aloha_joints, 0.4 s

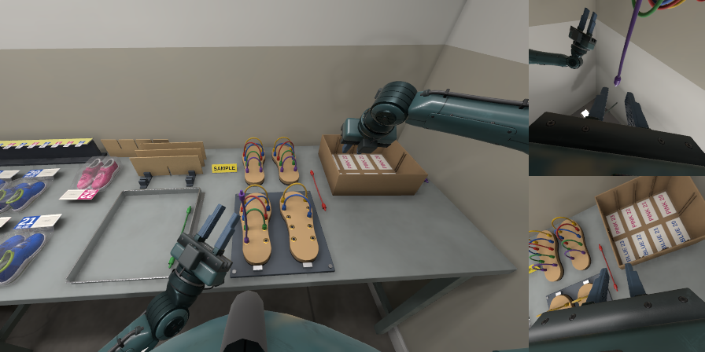R joints 98 54 -99 101 66 -69 -116, 581 -288 216, 54 -9 -84, -20 -98 -2, 30. L joints -5 33 -42 118 38 31 -21, 386 53 199, 68 -54 50, 62 79 1, 30. Torso joints 444. Base. Camera 113 -6 540, 75 -5 -66, -7 -100 0
[-0.089, 0.574, -0.735, 2.056, 0.659, 0.538, -0.369, 0.28, 1.717, 0.947, -1.729, 1.755, 1.144, -1.209, -2.027, 0.27, 0.444, 0.000, 0.000, 0.000]

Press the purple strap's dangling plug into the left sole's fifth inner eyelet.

[-0.089, 0.555, -0.732, 2.057, 0.660, 0.542, -0.376, 0.28, 1.717, 0.947, -1.729, 1.755, 1.143, -1.209, -2.027, 0.27, 0.444, 0.000, 0.000, 0.000]
